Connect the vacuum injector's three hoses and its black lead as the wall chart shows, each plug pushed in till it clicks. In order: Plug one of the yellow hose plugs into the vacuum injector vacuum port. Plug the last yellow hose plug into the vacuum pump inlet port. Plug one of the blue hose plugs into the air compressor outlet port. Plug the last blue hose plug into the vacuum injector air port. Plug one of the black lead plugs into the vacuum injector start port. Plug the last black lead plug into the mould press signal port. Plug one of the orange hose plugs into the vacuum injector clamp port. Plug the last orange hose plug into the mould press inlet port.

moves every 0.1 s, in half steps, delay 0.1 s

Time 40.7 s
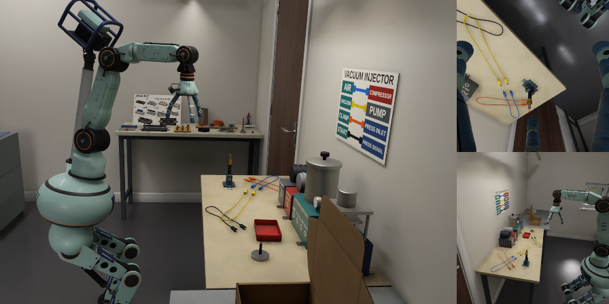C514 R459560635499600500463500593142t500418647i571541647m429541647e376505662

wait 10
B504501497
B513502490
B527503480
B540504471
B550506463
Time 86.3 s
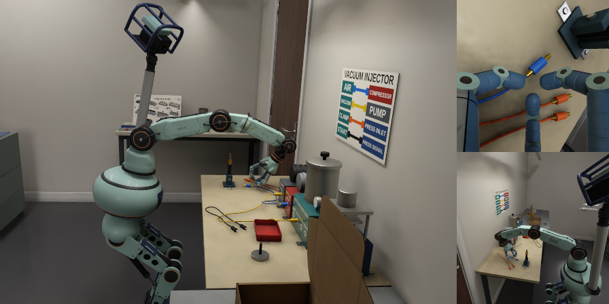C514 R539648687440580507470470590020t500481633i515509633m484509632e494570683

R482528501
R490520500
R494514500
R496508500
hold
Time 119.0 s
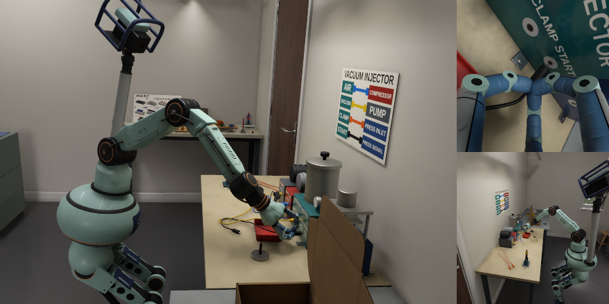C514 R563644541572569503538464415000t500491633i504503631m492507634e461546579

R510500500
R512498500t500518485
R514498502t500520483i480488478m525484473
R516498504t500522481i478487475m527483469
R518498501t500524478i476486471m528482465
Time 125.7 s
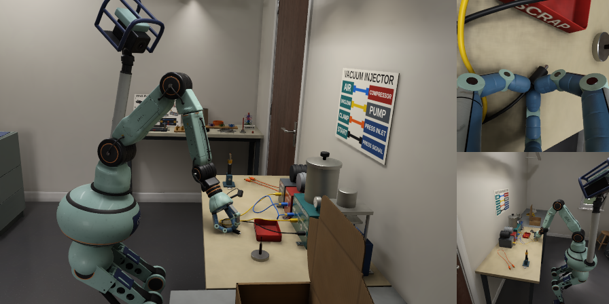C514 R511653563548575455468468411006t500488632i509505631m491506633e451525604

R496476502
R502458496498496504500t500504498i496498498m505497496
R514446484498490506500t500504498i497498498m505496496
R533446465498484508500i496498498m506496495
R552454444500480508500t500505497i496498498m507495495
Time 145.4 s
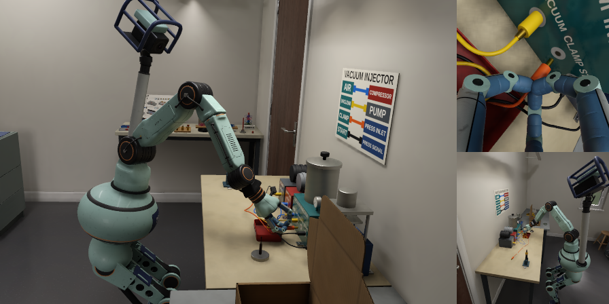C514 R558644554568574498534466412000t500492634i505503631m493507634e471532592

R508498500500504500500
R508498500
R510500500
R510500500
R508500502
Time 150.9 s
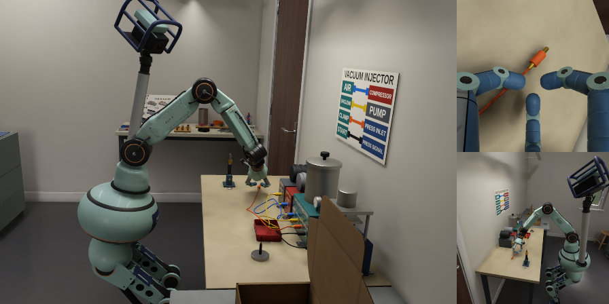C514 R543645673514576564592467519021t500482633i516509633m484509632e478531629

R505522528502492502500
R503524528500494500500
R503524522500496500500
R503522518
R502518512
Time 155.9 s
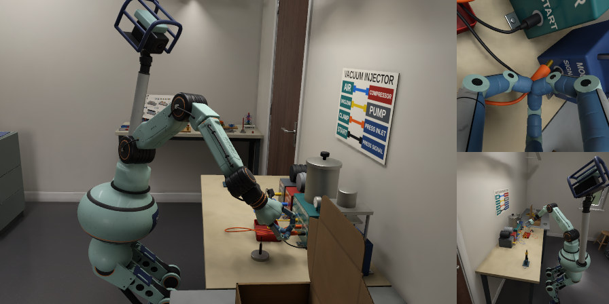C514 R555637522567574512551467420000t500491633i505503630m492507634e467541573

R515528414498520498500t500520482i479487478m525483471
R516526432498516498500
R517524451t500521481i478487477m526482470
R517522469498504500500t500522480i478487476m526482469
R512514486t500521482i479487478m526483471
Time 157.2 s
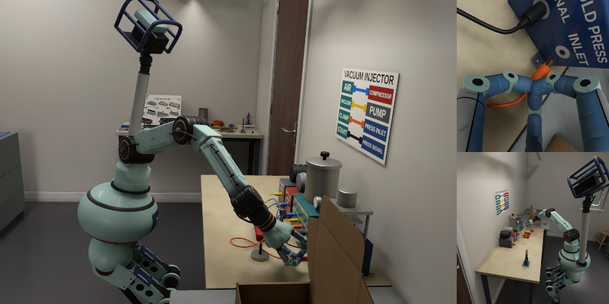C514 R560645502568573501539466414000t500492634i504503630m493507634e470559562

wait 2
Ri482489482
R504498500500502498500
R508498500
R508496502
R508496502500502500500
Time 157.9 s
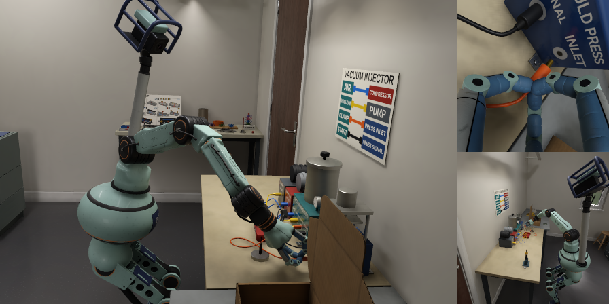C514 R562645502568573501538466414000t500492634i504503630m493507634e470559562

R508496500502504498500
R508496500
R510498500
R512500502
R510500502
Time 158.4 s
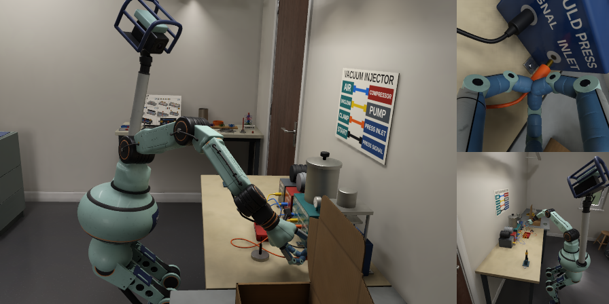C514 R564644502569572500536466413000t500492634i504503630m493507634e471560563

R510500500
R510500500
R510500502
R510500502t500519484i481488481m524484474
R512500500t500521481i479487477m526483470
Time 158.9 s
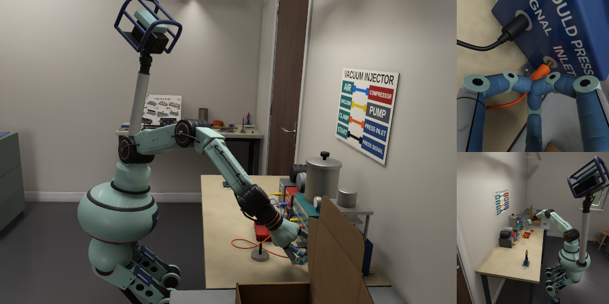C514 R566644502569572500536466413000t500491634i504503630m493507634e472562563

R516498500t500523479i477486474m528482466
R516498502t500524478i476485472m528481464
R516496502
R518498501t500524477
R522498503
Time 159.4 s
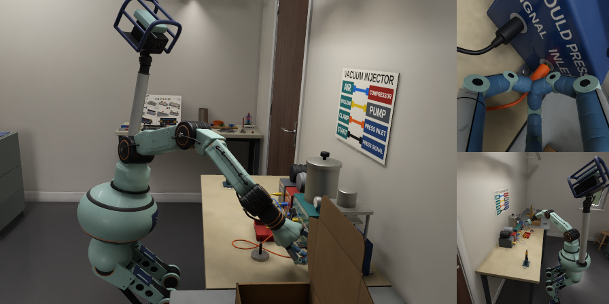C514 R568644502569573500536466413000t500491634i504503630m493507634e472564562

R524498503
hold
R518498501
hold
hold
R508498502t500523479i477487474m527482466
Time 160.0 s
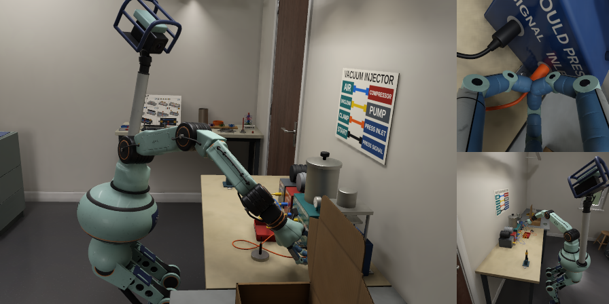C514 R569644502569573500536466413000t500491634i504503630m493506634e473565562

R500498500t500514487i486492486m518488480
R500498500t500499496i502501498m501497493
R500498500t500491499i511506502m492502498
R498500500t500490500i513507503m491503499
R494496500t500491501i510506504m491504501
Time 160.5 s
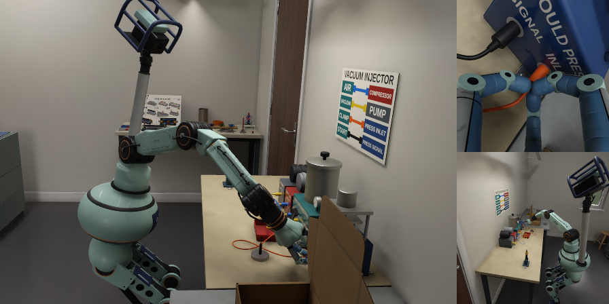C514 R569644502569572500536466413008t500487632i509505630m489506631e473564563

R486484498t500497501i504502502m496502501
R476468499m499501500
R466452499t500501500m501500500
R458444497
R452434497
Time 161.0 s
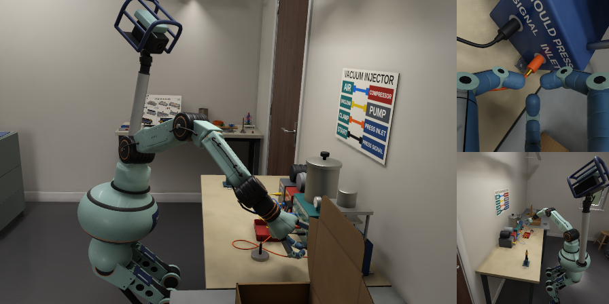C514 R563635502569572500536466413021t500481633i516509633m484509632e470557564

R448428498500500500500
R448428498
R450432497
R458440497
R464448497
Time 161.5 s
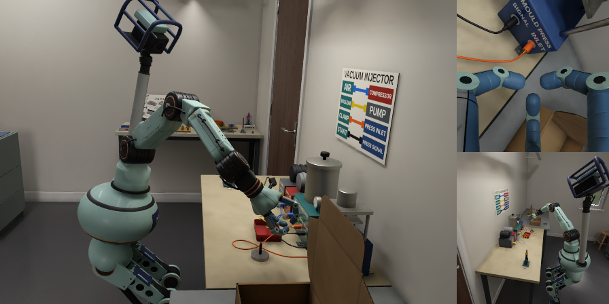C514 R549616501570572499535465413021t500482633i516509633m484509632e461540568

R472462499
R480472499
R490486500
R496496500
hold
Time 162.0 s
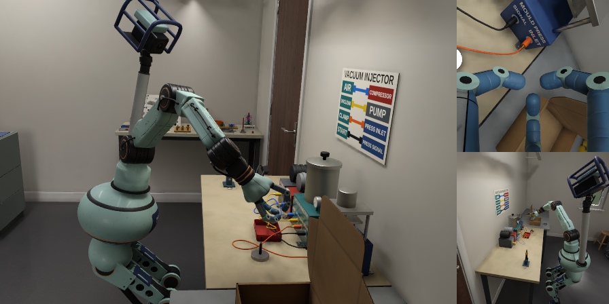C514 R543609501569572500535466413021t500482633i516509633m484509632e456534570

hold
hold
hold
hold
hold
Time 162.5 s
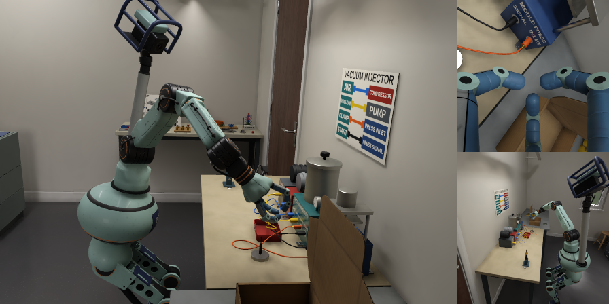C514 R543609500569572500535466413021t500482633i516509633m484509632e456534570

hold
hold
hold
hold
hold
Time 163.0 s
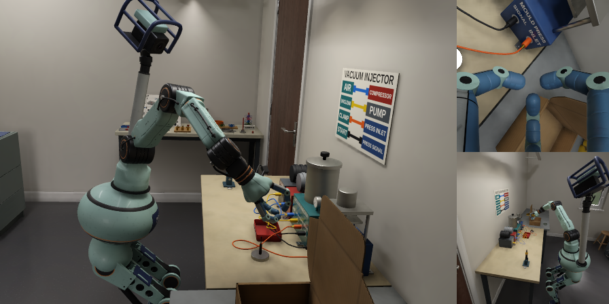C514 R543609500569572500535466413021t500482633i516509633m484509632e456534570

done
